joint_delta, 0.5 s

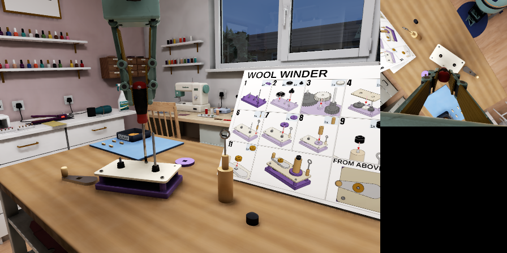R joints -9 26 117 0 37 153, 662 105 220, 0 0 -100, -60 80 0, 31. Torso joints 160. Base. Camera 208 -296 270, 84 49 -22, 50 -87 -4

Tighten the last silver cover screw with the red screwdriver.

R501501498500500030469 B500500500
